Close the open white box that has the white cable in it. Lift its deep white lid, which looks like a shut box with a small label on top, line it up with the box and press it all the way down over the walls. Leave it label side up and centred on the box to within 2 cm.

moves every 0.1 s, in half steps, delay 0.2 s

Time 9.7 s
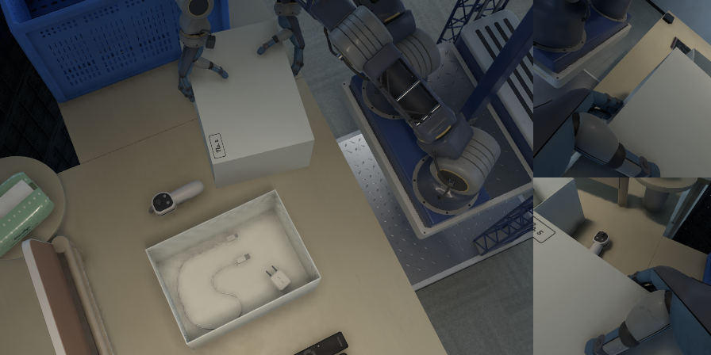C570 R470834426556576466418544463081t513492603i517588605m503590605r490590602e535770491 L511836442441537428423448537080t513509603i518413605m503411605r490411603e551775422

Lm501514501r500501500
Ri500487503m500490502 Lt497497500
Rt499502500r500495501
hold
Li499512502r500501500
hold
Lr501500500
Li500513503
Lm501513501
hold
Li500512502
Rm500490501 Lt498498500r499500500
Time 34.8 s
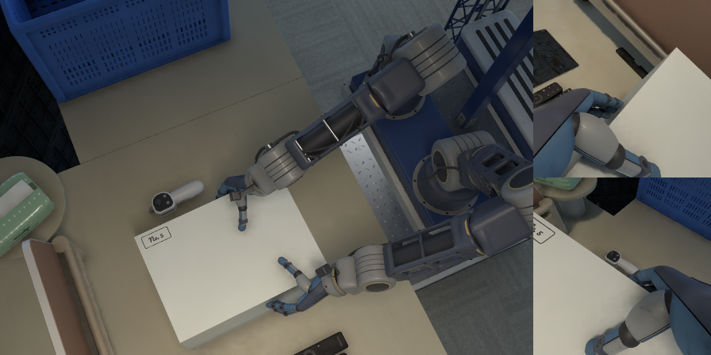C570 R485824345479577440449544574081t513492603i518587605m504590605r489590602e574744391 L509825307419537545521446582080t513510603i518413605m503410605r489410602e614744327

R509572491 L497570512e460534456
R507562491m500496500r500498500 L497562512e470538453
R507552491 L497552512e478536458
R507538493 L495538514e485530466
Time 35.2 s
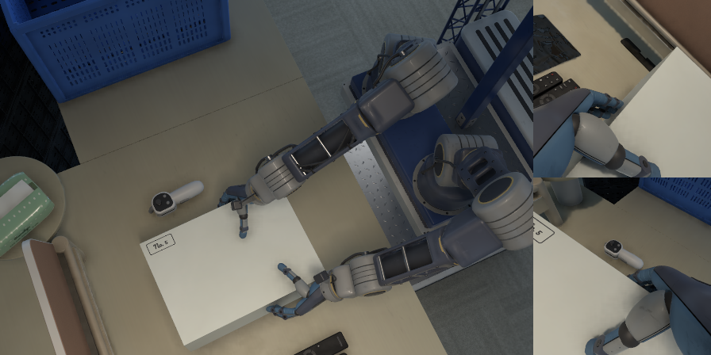C570 R485840345479577439449545574081t513492603i518587605m504590605r489590602e571748385 L509840307419537545521446582080t513510603i518414605m503410605r489410602e603748322

R507526493m499496501 L495526514e490524473
R507516491 L497518514e496520478
R507514491 L497512514e498516482
L497508514e499512488
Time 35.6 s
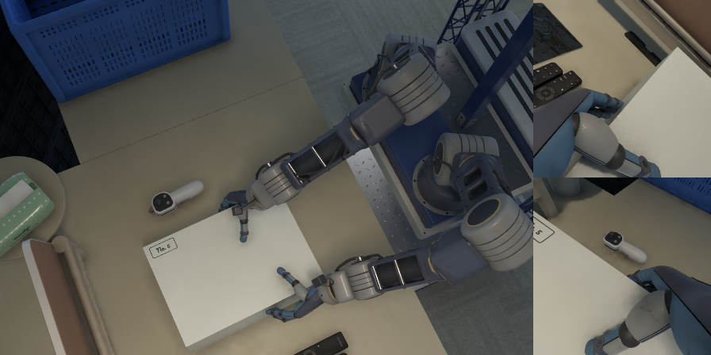C570 R485848345479577439449544574081t513492603i518587605m504590605r490590602e569751381 L509849307419537545521446582080t513510603i518414605m503410605r489410602e600753316

Rr500499501 Li499511502e499510492
R507506489500498498500 Lm499503500
Lt498499500
Ri498488503 Li498510501m499502500
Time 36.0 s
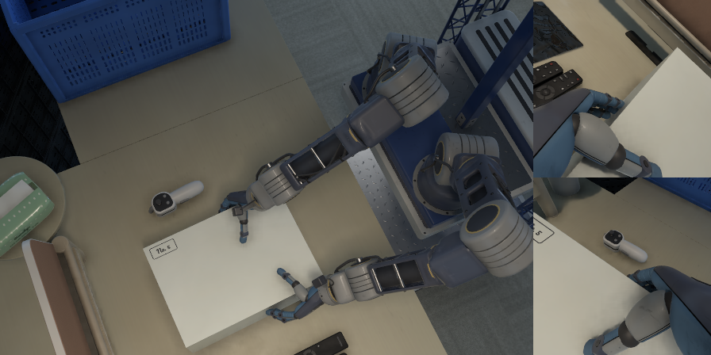C570 R485849345479576439449545574081t514491603i518586605m503589605r490590602e568752381 L509851307419537545521447582080t514511603i519415605m504412606r489410602e600755314

Rr500499500 Li497510502
Rt496503500i498488502 Lt497499500i497511502
Li497510502m499501501
Lt497498500i498511502
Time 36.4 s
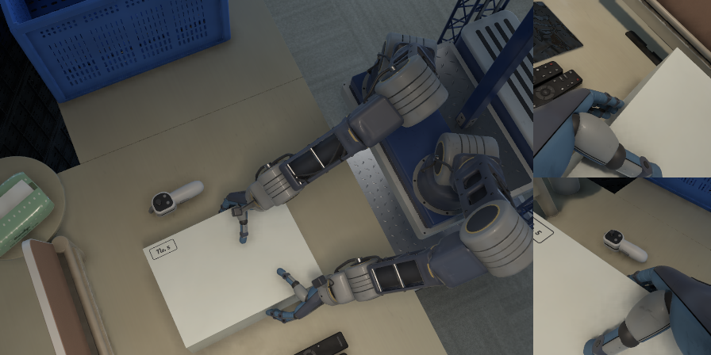C570 R485849345479577439449545574081t514491603i518587605m503589605r490590602e568752381 L509851307419537545521447582080t514511603i519415605m504412605r489410602e600755314

R507502495m500497500 L499500512m499501501
R502494504t495504501 L504490502t497497501i498511502
R499478516 L511474491t498496501
R502452524m500499501r500501500 L519452486
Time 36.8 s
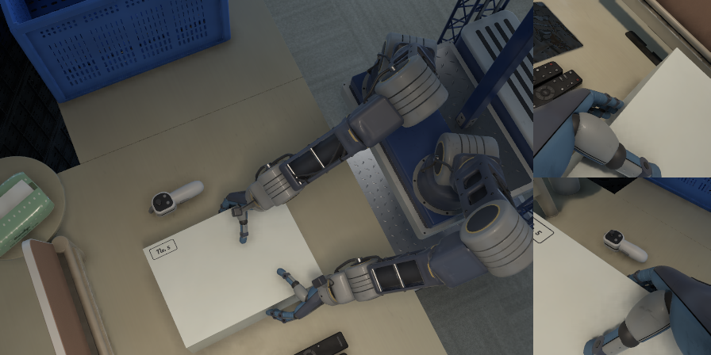C570 R485849345479577439449545574081t514491602i518586605m503589605r490590602e568752381 L509851307419537545521447582080t513510603i518415605m503411605r489410602e600755314

R509430531t500500501m500502500r500501500 L529432489t501501500i500507501m500499499
R525420532t503496500i500501500m500503500 L540420500t501503499i501495499
R537420532i501511499 L549420513t501503500i502488498
R547428531i501513498 L552430521t501502500i501488498
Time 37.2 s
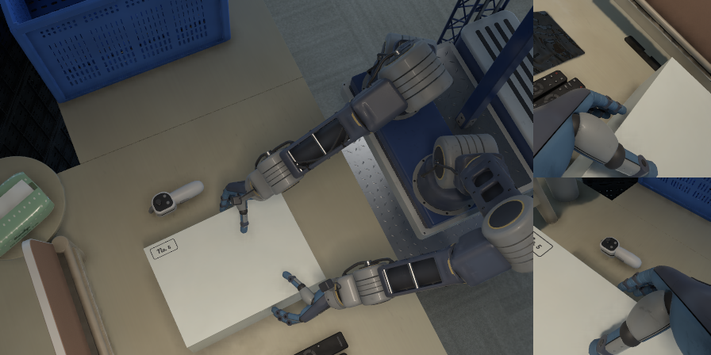C570 R485841350480577439449545573075t509494603i516575607m503587606r490590602e570747387 L513842304419537546522446581075t511507604i516425607m503412606r489410602e611752317

R548440527 L550442521i501492498m501499500
R540458522t501499500i501504499 L542456520
R529474515 L529472515
R515488507 L515486509
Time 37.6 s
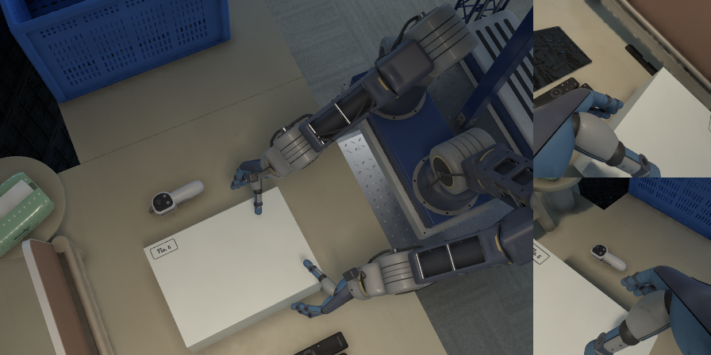C570 R494826356480577439449545573081t512490603i517588605m503590605r490590602e580738401 L523827307419537546522446581080t513511603i517412605m503411605r489410602e630748325

hold
R500498502
hold
hold
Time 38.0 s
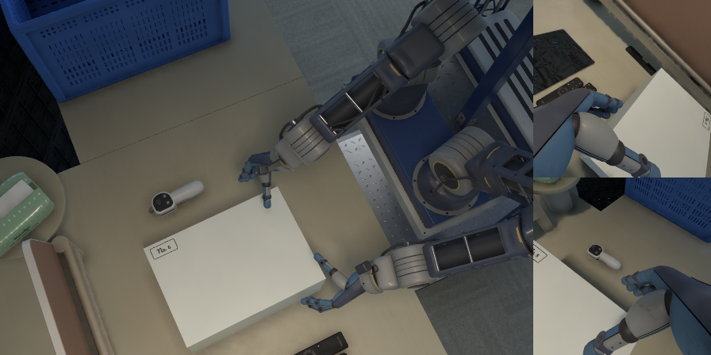C570 R498822357480577439449545573081t513489603i518589604m503590605r490590602e583736406 L527823309419537546522446581080t513511603i518412605m504410605r489410602e637748327

hold
R504496502
R504494502 L502496502
hold
hold
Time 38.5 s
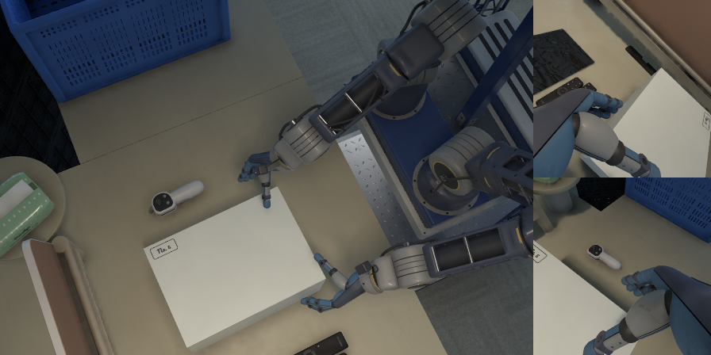C570 R498822357480577439449545573081t513489603i518589604m503590605r490590602e583736406 L527823309419537546522446581080t513511603i518412605m504410605r489410602e637748327

hold
hold
hold
hold
